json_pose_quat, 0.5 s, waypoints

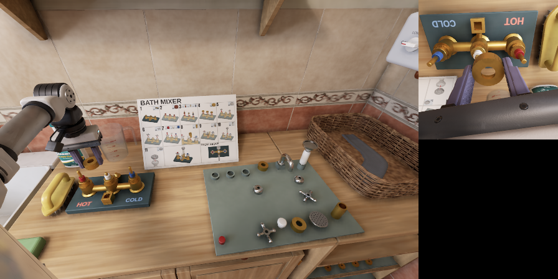R 444 575 1059, 0 0 -100, -71 70 0, 42. Base. Head 28 37. Camera 247 41 1473, 70 37 -61, 47 -88 0
{"arm": {"position": [0.444, 0.575, 1.059], "rotation": [0.001, 0.385, -0.923, 0.001], "gripper": 0.042}, "base": [0.000, 0.000, 0.000], "head": [0.487, 0.651]}

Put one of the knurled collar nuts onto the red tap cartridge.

{"arm": {"position": [0.416, 0.633, 1.006], "rotation": [0.002, 0.465, -0.885, -0.003], "gripper": 0.032}}
